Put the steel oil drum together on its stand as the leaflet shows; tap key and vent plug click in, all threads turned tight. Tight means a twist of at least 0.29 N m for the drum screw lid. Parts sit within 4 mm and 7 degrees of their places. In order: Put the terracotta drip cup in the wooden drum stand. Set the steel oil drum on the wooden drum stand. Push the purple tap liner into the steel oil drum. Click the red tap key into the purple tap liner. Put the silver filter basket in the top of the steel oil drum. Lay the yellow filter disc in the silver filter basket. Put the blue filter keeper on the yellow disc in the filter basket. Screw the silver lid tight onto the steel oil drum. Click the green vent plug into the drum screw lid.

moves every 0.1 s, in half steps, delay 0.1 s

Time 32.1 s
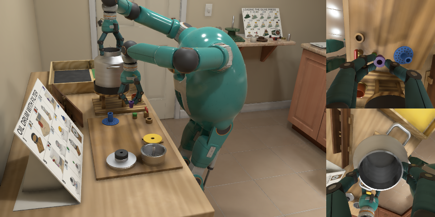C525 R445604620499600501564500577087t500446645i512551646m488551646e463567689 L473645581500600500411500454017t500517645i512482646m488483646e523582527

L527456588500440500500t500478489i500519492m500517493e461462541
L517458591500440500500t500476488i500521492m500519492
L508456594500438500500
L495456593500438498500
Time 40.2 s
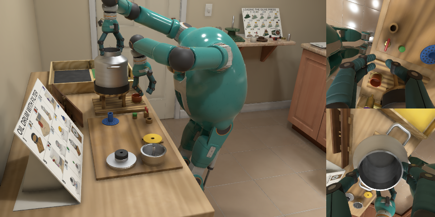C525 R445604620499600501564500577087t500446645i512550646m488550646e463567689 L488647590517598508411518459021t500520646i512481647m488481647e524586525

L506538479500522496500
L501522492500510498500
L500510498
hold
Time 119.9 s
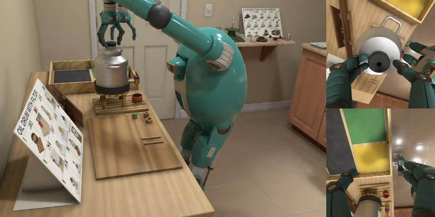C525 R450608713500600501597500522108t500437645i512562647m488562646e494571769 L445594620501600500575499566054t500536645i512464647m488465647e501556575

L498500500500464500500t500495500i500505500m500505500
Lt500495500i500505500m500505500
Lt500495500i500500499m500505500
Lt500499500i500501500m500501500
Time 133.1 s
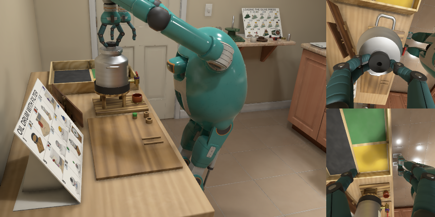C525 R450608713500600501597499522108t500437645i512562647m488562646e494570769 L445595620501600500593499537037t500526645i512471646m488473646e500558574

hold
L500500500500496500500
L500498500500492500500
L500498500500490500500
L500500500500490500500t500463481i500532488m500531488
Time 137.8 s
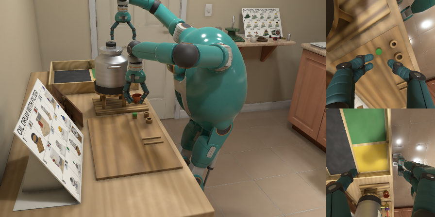C525 R450608713500600501597500522108t500437645i512562647m488562646e494570769 L477652581500600499596500472031t500525645i512476646m488476647e525582526

L500526500
L500510500
hold
hold
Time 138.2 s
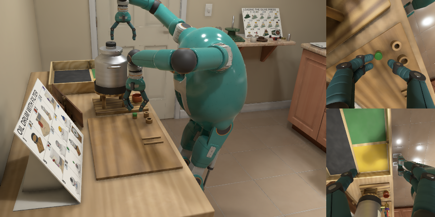C525 R450608713500600501597500522108t500437645i512562647m488562646e494570769 L477659581500600499595500468031t500525645i512476646m488476647e524585526

hold
L498508502
L496516504
L496522504e492504505
L496522504t500496500i500504500m500504500
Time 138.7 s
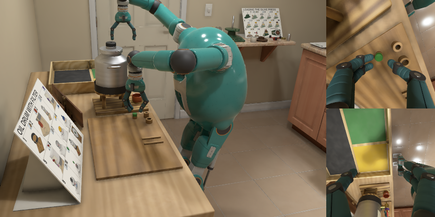C525 R450608713500600501597499522108t500437645i512562647m488562646e494570769 L476661582500600499595499468031t500525645i512476646m488476647e523586526

L498518502i500505500m500505500
L500518502t500496500m500505500
Lt500496500i500505500m500505500
L500502500t500496500i500505500m500505500
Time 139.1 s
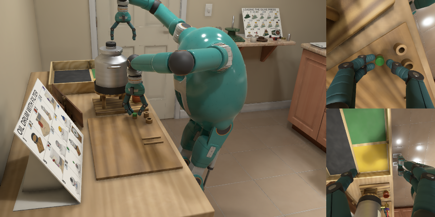C525 R450608713500600501597499522108t500437645i512562647m488562646e494570769 L476665582500600499595499468023t500520645i512481646m488481647e521588527

Lt500496500i500505500m500505500
Lt500496500i500505500m500505500
Lt500501500i500505500m500502500
Lt500499500i500501500
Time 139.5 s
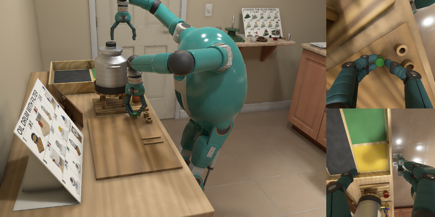C525 R450608713500600501597499522108t500437645i512562647m488562646e494570769 L476665582500600499595500468015t500517646i512486647m488485647e521588527

Lt500494498i500503499m500504498
Lt500489496i500505497m500508497
L500496500i500506497
L500474500i500506497
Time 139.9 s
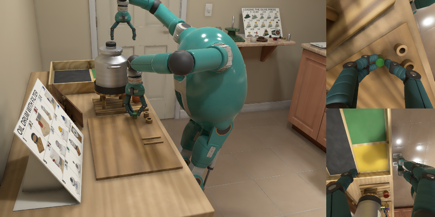C525 R450608713500600501597499522108t500437645i512562647m488562646e494570769 L476665582500600499595500468012t500516645i512487646m488486647e521588527

L500446500t500491497i500507498m500508497
L500420500500496500500
L498404502500492500500
L496396504502490500500t500490496m500509497
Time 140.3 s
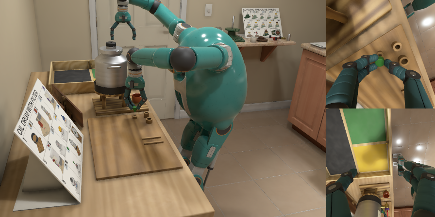C525 R450608713500600501597499522108t500437645i512562647m488562646e494570769 L476655582500600499595500469012t500515645i512487646m488486646e523583527

L496396504502490500500i500507497e511450509
L495396506500490498500e505448516
L493396509500490498500i500508497e500452520
L489396513500490500500t500489496
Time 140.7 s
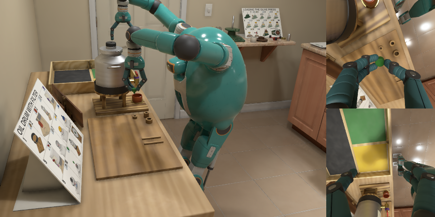C525 R450608713500600501597499522108t500437645i512562647m488562646e494570769 L475632583500600500597500477012t500515645i512487646m488486646e525573529

L487400517500490500500m500509497
L484400521500490500500
L478402526498490500500m500510496
L473406532498490500500t500488495e476454550
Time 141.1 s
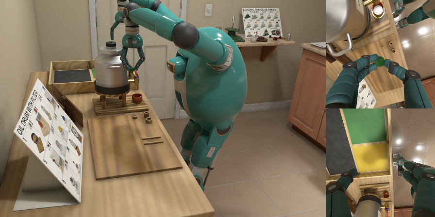C525 R450608713500600501597499522108t500437645i512562647m488562646e494570769 L472609587500600501599500484012t500515645i512487646m488486647e523564534

L467412543500488500500i500509497
L458424554500488500500
L449438564500490500500e465456585
L442456571500490500500e462462595
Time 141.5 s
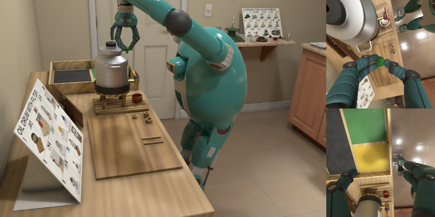C525 R450608713500600501597499522108t500437645i512562647m488562646e494570769 L465590596500600500600500493011t500515645i512487646m488486646e516555548

L440466575500490502500e458476600
L440478575500492502500e458492600
L444486571500494502500e462500599
L458502552500494502500
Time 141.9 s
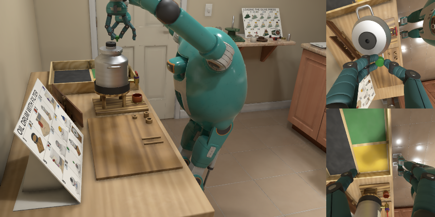C525 R450608713500600501597499522108t500437645i512562647m488562646e494570769 L452582612501600500600499499011t500515645i512487646m488486646e507549569

L474518528
L489516511
hold
L500502500
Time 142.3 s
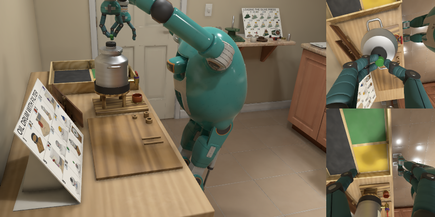C525 R450608713500600501597499522108t500437645i512562647m488562646e494570769 L446584620500600500600500502011t500515645i512487646m488486646e503551579

hold
hold
hold
L496504500
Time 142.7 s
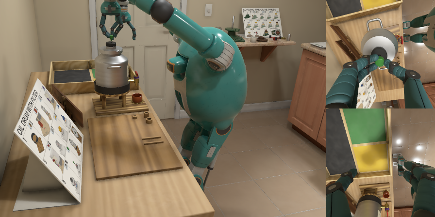C525 R450608713500600501597499522108t500437645i512562647m488562646e494570769 L446584620500600500600500502011t500515645i512487646m488486646e503551579

L494506502
L496508504498498502500
L498506504
L500504500498500502500
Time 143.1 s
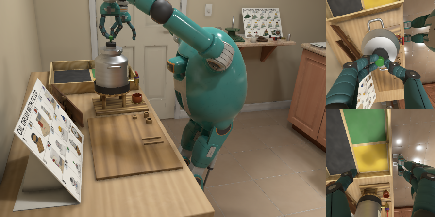C525 R450608713500600501597499522108t500437645i512562647m488562646e494570769 L445585621499600500600501503011t500515645i512487646m488486646e503551580

L500506500
L500506500
L500504500
hold
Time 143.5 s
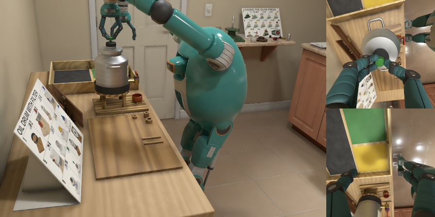C525 R450608713500600501597499522108t500437645i512562647m488562646e494570769 L445586621498600499600502503011t500515645i512487646m488486646e503551579

L500502500
hold
L500504500
L500510500
L500512500
hold
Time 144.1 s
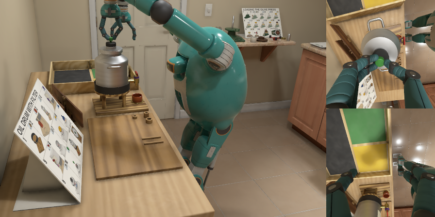C525 R450608713500600501597500522108t500437645i512562647m488562646e494570769 L445587621498600499600502503011t500515645i512487646m488486646e503552578

L498510500
hold
hold
Lt500484493i500512494m500513495
